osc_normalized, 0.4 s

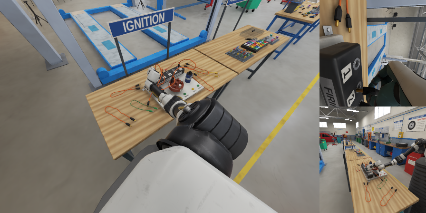R 529 -642 121, -1 -77 -64, 100 -2 0, 4, tips 13 33 123, 17 58 126, 7 45 63, -10 44 56, -22 42 51. Base. Head -52 55. Camera 36 -62 736, 35 -45 -82, -79 -61 0

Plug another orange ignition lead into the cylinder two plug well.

[0.000, 0.000, 0.000, 0.000, 0.000, 0.000, 1.00, 0.014, 0.047, -0.038, 0.010, -0.026, -0.028, 0.000, 0.000, 0.000, 0.000, 0.000, 0.000, 0.000, 0.000, 0.000, 0.000, 0.000, 0.000, 0.000, 0.000]
